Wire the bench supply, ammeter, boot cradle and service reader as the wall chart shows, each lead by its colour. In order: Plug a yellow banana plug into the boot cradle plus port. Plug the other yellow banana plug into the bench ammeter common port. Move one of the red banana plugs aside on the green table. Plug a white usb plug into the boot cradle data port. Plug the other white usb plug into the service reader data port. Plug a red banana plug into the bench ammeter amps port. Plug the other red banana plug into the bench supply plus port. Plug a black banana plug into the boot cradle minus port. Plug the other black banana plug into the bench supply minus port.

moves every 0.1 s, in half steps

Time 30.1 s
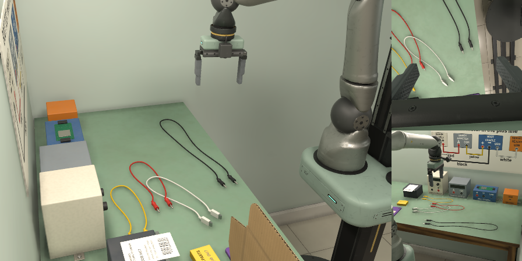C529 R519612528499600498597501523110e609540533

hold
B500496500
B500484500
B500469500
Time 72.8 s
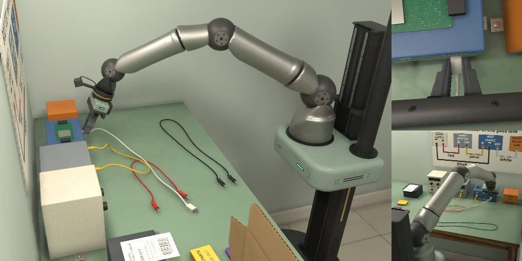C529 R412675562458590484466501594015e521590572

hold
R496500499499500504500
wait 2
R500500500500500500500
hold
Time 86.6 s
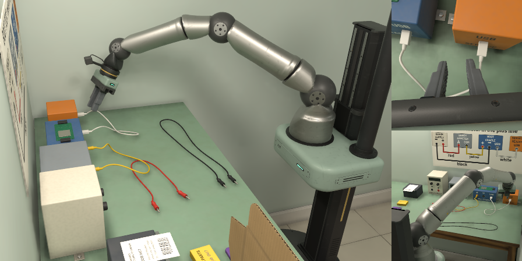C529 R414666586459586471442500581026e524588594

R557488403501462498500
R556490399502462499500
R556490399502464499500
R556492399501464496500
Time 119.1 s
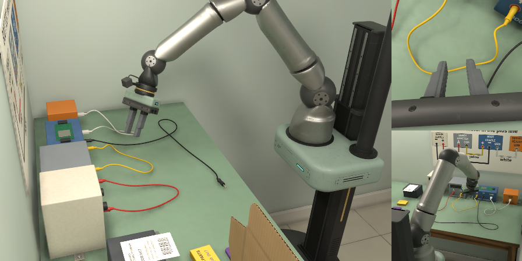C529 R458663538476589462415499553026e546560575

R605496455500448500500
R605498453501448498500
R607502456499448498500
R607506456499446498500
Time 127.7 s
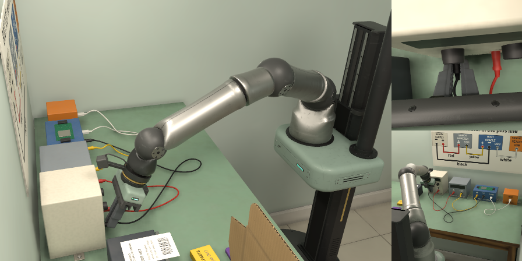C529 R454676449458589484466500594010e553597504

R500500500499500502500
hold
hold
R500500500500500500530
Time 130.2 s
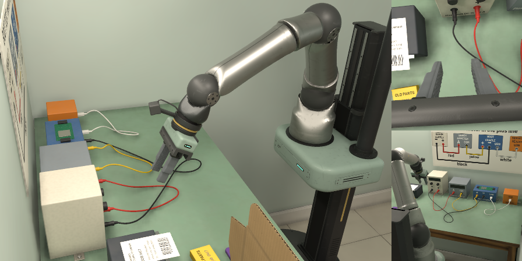C529 R482646460457589484466500594040e580564515

hold
hold
hold
hold
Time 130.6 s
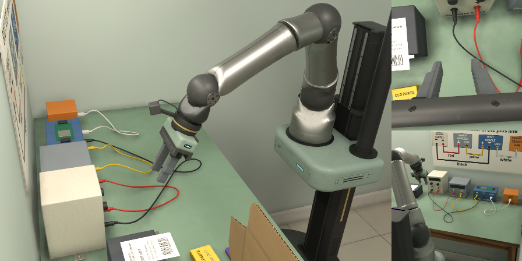C529 R482646460457589484466500594040e580564515

hold
hold
hold
hold
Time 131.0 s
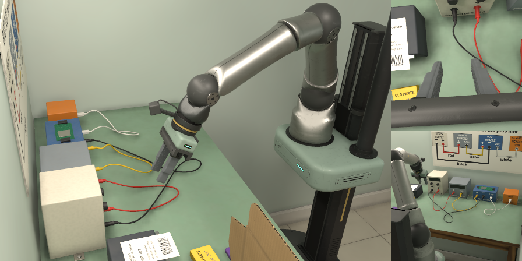C529 R482646460457589484466500594040e580564515

done
